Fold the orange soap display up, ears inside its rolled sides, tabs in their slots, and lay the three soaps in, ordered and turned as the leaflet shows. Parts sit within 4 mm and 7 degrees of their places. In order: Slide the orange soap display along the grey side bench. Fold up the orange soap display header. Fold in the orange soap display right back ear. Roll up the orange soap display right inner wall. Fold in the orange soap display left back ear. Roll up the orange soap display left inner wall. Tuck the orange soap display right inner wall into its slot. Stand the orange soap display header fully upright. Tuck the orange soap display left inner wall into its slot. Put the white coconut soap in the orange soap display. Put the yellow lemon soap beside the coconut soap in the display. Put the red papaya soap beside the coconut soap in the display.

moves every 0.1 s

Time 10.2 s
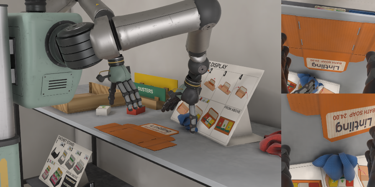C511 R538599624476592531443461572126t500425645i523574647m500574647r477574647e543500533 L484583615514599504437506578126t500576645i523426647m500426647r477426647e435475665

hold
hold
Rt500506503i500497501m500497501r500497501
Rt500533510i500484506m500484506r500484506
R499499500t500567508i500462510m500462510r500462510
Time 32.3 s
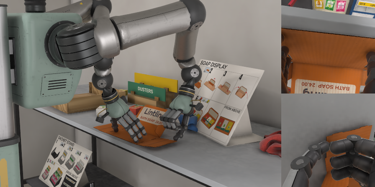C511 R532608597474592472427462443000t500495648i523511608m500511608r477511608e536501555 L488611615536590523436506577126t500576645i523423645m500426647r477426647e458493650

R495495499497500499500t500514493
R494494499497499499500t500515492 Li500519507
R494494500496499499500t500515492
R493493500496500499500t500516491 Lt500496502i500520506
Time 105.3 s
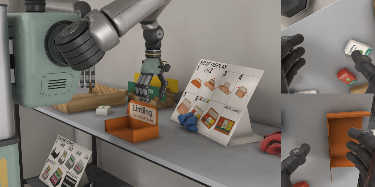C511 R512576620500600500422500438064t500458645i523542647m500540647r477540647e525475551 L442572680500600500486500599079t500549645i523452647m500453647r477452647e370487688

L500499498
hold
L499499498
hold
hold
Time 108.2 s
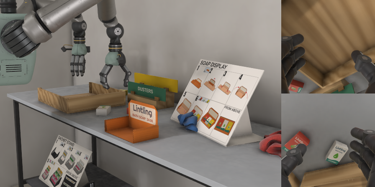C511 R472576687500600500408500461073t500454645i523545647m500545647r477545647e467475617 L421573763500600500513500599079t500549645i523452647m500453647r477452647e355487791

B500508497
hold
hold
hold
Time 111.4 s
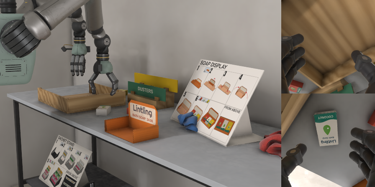C511 R456589712501600500599499483073t500454645i523545647m500545647r477545647e451473647 L421572764500600500514500599079t500549645i523452647m500453647r477452647e355487792

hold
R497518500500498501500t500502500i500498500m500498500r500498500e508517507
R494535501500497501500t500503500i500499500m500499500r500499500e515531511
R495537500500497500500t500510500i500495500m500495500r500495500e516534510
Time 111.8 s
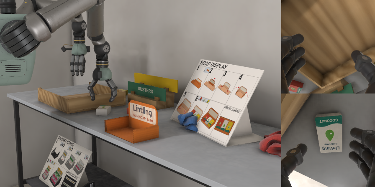C511 R454597712499600499599500486072t500455645i523544647m500544647r477544647e454479650 L421572764500600500514500599079t500549645i523452647m500453647r477452647e354487792

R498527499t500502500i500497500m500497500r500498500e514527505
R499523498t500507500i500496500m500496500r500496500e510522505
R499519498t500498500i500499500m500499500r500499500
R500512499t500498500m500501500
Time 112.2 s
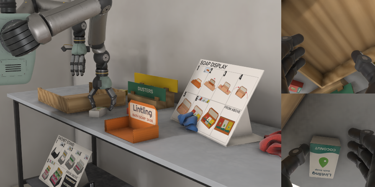C511 R454607712500600500599500487064t500459645i523541647m500541647r477541647e459488652 L421572764500600500514500599079t500549645i523452647m500453647r477452647e355487792

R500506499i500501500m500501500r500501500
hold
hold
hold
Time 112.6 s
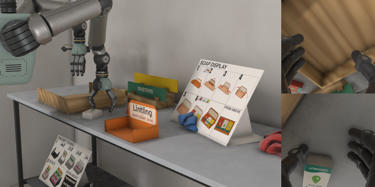C511 R454609712500600500599500487067t500457645i523541647m500541647r477541647e459489652 L421572764500600500514500599079t500549645i523452647m500453647r477452647e355487792

hold
R499485499
R498472497500501500500
R493473489500505500500
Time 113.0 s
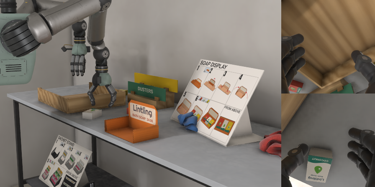C511 R454601712500600500599500485067t500457645i523541647m500541647r477541647e458485650 L421572764500600500514500599079t500549645i523452647m500453647r477452647e355487792

R487481480500509500500
R484490474500511500500
R482496472500513500500
R481499471500513500500
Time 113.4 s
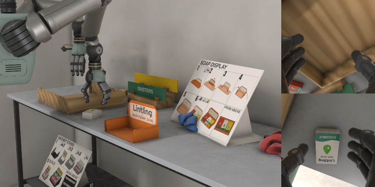C511 R447598700500600500595500468067t500457645i523541647m500541647r477541647e461481642 L421572764500600500514500599079t500549645i523452647m500453647r477452647e355487792

R482500472500512500500
R489506482500508501500
R495513493
R499516499
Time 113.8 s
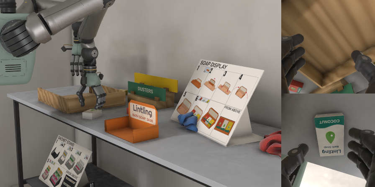C511 R443601695500600500591500459067t500457645i523541647m500541647r477541647e464483638 L421572764500600500514500599079t500549645i523452647m500453647r477452647e354487793

R500516500
R499517499
R499515498
R499509498
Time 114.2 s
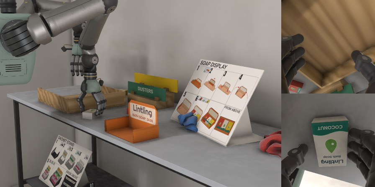C511 R443608695499600500591500459067t500457645i523541647m500541647r477541647e465488641 L421572764500600500514500599079t500549645i523452647m500453647r477452647e355487793

hold
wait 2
Rt500504500i500496500m500497500r500497500
Rt500507500i500493500m500493500r500493500
Rt500510500i500490500m500490500r500490500
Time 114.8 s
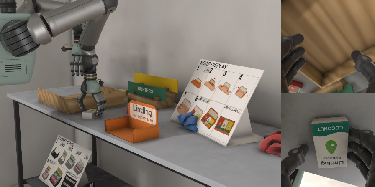C511 R443609695500600500591500459062t500459645i523539647m500539647r477539647e465488642 L421572764500600500514500599079t500549645i523452647m500453647r477452647e355487793

Rt500504500i500498500m500498500r500497500
Rt500509499i500496500m500496500r500496500
Rt500520495i500489498m500490498r500490498
Rt500503500i500496500m500496500r500496500
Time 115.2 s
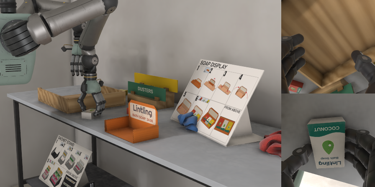C511 R443609695500600500591500459049t500467644i523533647m500534647r477534647e465488642 L421572764500600500514500599079t500549645i523452647m500453647r477452647e355487793

Rt500503500i500498500m500498500r500498500
Rt500515497i500492499m500492499r500492499
Rt500528491i500485497m500485497r500485497
Rt500532488i500483496m500483496r500483496
Rt500530489i500483496m500483496r500483496
R500490499t500527490i500484496m500484496r500484496
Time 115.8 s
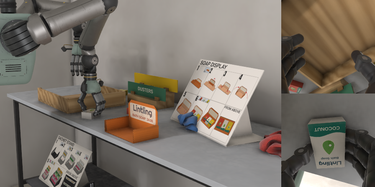C511 R443609695500600500591500459046t500469644i523533647m500533647r477533647e465488642 L421572764500600500514500599079t500549645i523452647m500453647r477452647e355487793

R500474498t500525492i500485497m500485497r500485497
R502467494500507499500t500524492i500486497m500486497e495477485
R505471486500520500500t500523493r500486497e500482478
R509480479500532500500i500487497m500487497
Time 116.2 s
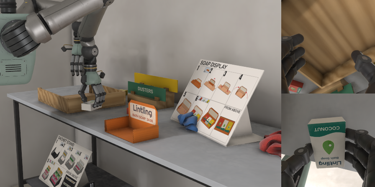C511 R444597692500600500585500447046t500469644i523532647m500533647r477533647e464480635 L421572764500600500514500599079t500549645i523452647m500453647r477452647e355487792

R513488474500540500500t500522493r500487497 L500499498
R513493471500544500500
R513494470500545500500
R512493471499545500500e507502469
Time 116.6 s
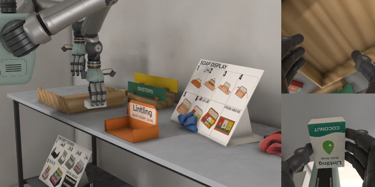C511 R449594682500600501543500410046t500469644i523532647m500533647r477533647e469481620 L421572764500600500514500599079t500549645i523452647m500453647r477452647e355487793

R512493472499545500500e505501469
R513493471500545500500e504503466
R513494470500545500500e503503466
R513494470500545500500e501503467
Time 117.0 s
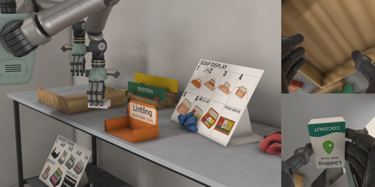C511 R455591670500600501476500403046t500469644i523532647m500533647r477533647e471482605 L421572764500600500514500599079t500549645i523452647m500453647r477452647e354487793

R513494471499544500500e500504468
R513494472499545500500e499505468
R512494473500545500500e497505469
R513495473500545499500e496505469
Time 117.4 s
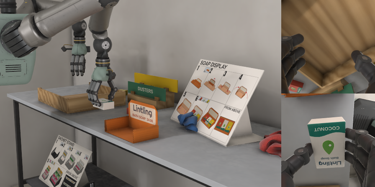C511 R462588656500600501415500447046t500469644i523532647m500533647r477533647e470484590 L421572764500600500514500599079t500549645i523452647m500453647r477452647e354487793

R516497472499545500500e496507470
R517499473499544500500e497510472
R519500473499545500500e496510473
R519502474500546500500e495510475
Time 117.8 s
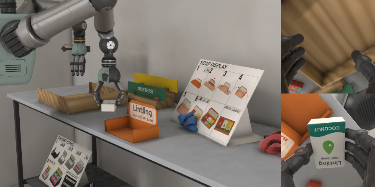C511 R468588646500600500400500504046t500469644i523532647m500533647r477533647e468487576 L421572764500600500514500599079t500549645i523452647m500453647r477452647e354487793

R519502475500545499500e494510477
R520502474499544499500e494510477
R521502473499541500500e494511478
R524502470500530500500e492511477
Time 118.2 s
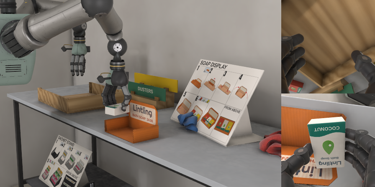C511 R479589633500600500430500571046t500469644i523532647m500533647r477533647e465492565 L421572764500600500514500599079t500549645i523452647m500453647r477452647e354487793

R527504465500513500500e490511476
R522503470e492509483
R510500485e496503492
R502499498500500499500
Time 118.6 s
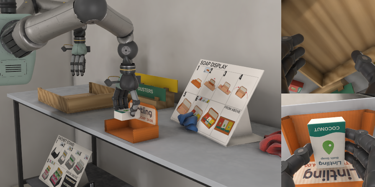C511 R488591621499600501439499579046t500469644i523532647m500532647r477533647e462496557 L421572764500600500514500599079t500549645i523452647m500453647r477452647e354487793

hold
R498499501
R502503503
R510511508499501499500
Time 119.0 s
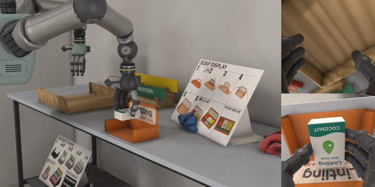C511 R488591622500600500439500579046t500469644i523532647m500532647r477533647e462496558 L421572764500600500514500599079t500549645i523452647m500453647r477452647e354487793

R511517509
R507521506
R502522502
R499522500
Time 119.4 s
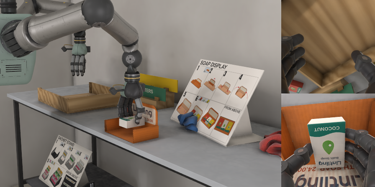C511 R492601625500600499440501580046t500469644i523532647m500532647r477533647e467499563 L421572764500600500514500599079t500549645i523452647m500453647r477452647e354487792

R499520499
R499515499e504514500
R499510499e503513499
hold
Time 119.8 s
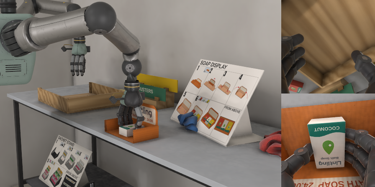C511 R492608625500600499440501580046t500469644i523532647m500532647r477533647e469504563 L421572764500600500514500599079t500549645i523452647m500453647r477452647e354487793

hold
R499501500t500517495i500490498m500491498r500490498 L514504517500505500500t500501500i500499500m500498500r500498500
Rt500506499i500497500m500497500r500497500 L530509535500510500500t500505500i500495500m500495500r500495500
Rt500499500i500501500m500501500r500501500 L536512541500512500500t500508500i500492500m500491500r500492500
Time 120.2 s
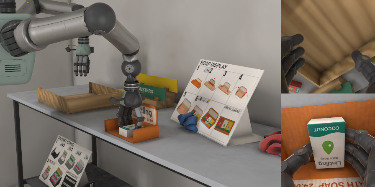C511 R492608625501600500440501580047t500468644i523532646m500532646r477532646e469505563 L427574771499600500521500598081t500550645i523451647m500451647r477451647e359487792

R499500500 L536512542500512499500t500511500i500489500m500489500r500489500e528499494
R499498500i500501500m500501500r500501500 L535511541501512499500t500509500
R499494499t500499500i500501500m500501500r500501500 L535510541501512499500
R499480499t500498500i500503500m500503500r500503500 L535510542501512499500
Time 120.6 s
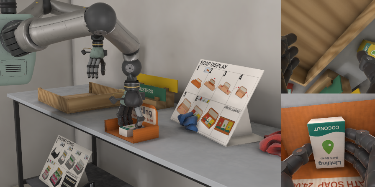C511 R492608625501600499440501580051t500466645i523534647m500534647r477534647e468504563 L443580789499600499538501592101t500560645i523441647m500441647r477441647e371488790

R499465500t500492500i500507500m500507500r500507500 L536510543501512499500
R499456500500499500500t500489500i500510500m500510500r500510500 L536511542501510499500e545516487
R500455499500497501500t500487500i500511500m500511500r500511500 L534512540501507499500e547520484
R505457497500494501500t500489500i500509500m500509500r500509500 L531512538501505500500
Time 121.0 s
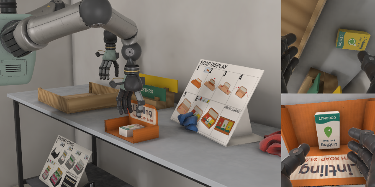C511 R492590625501600500438500579068t500457645i523543647m500543647r477543647e465498560 L459585808500600499551501586102t500561645i523441647m500441647r477440647e390493784

R511461495500492500500t500493500r500505500e493476504 L528511534
R521468491500490500500e494474508 L523508525501502499500
R536478485499487500500m500501500e499483511 L511503511
R546488480499485500500e505492515 L502500502
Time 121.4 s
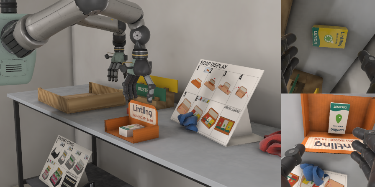C511 R500578622500600500429500570079t500451645i523548647m500548647r477547647e462489561 L468589818499600499554501584103t500561645i523441647m500441647r477440647e405502776

R550492479500486500500
R551494479500487500500
R552495478499487500500
R552494479499487499500
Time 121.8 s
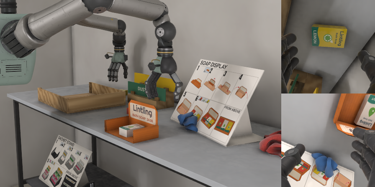C511 R522574613499600500415499553080t500451645i523548647m500548647r477547647e466488570 L468589818500600500554500584103t500561645i523441647m500441647r477440647e405502776

R552494479500487499500
R541495483500490499500
R520497491
hold
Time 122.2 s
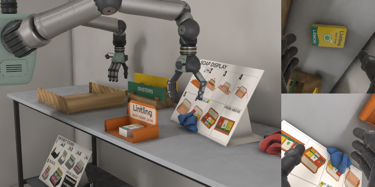C511 R542572606499600500408499539080t500451645i523548647m500548647r477547647e471489583 L469589819500600500554500584103t500561645i523441647m500441647r477440647e405502776

hold
hold
hold
hold
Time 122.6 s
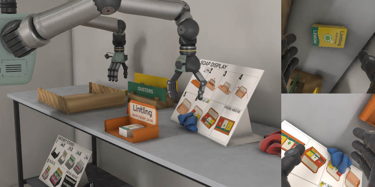C511 R542572605500600500408500539080t500451645i523548647m500548647r477547647e471489582 L468589819500600500554500584103t500561645i523441647m500441647r477440647e405502776

R498500501
R498500501500499500500 L498500499
hold
hold
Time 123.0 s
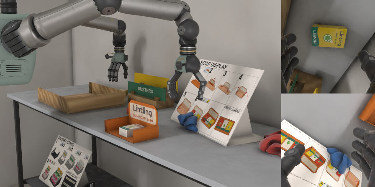C511 R542572606500600500408500538080t500451645i523548647m500548647r477547647e471489583 L468589819500600500554500584103t500561645i523441647m500441647r477440647e405502776

L499518500t500499500r500501500e507519499
L500536500i500501500m500501500e510534500
L499537500e509532499
L499529500
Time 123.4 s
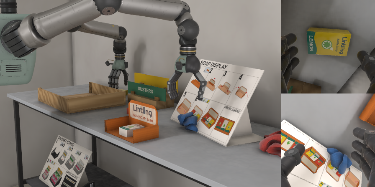C511 R542572606500600500408500538080t500451645i523548647m500548647r477547647e471489583 L469599819500600500554500584102t500560645i523441647m500441647r477441647e407512776

L498522499
L498519498
L498511499
L498504499
